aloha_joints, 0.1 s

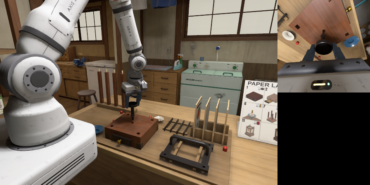R joints 11 31 128 42 22 -110, 489 -27 177, 13 23 -97, -87 49 0, 51. Torso joints 588. Base. Camera -166 -444 482, 83 48 -30, 50 -87 -2
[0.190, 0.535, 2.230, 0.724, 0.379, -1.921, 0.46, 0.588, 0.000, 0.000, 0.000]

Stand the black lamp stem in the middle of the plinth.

[0.193, 0.548, 2.238, 0.750, 0.363, -1.958, 0.37, 0.588, 0.000, 0.000, 0.000]
